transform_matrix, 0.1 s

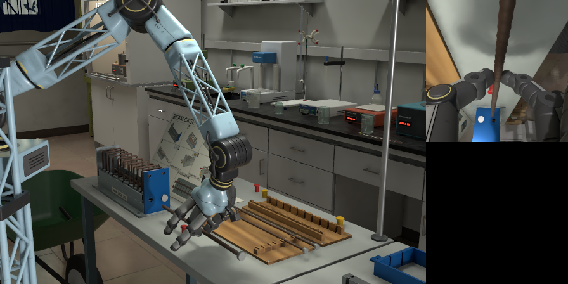R 143 -577 52, 35 31 -88, -68 73 -1, 5, tips 0 -15 175, 30 107 171, 0 13 177, -30 95 176. Base. Camera -1214 -828 621, 96 16 -23, 16 -99 0
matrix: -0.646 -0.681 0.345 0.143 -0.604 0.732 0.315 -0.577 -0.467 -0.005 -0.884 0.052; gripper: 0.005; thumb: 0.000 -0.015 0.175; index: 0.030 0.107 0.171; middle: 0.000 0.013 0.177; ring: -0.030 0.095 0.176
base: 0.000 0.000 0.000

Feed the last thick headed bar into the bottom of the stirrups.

matrix: -0.645 -0.682 0.346 0.154 -0.605 0.732 0.314 -0.562 -0.467 -0.007 -0.884 0.054; gripper: 0.000; thumb: 0.000 0.009 0.162; index: 0.030 0.108 0.171; middle: 0.000 -0.025 0.155
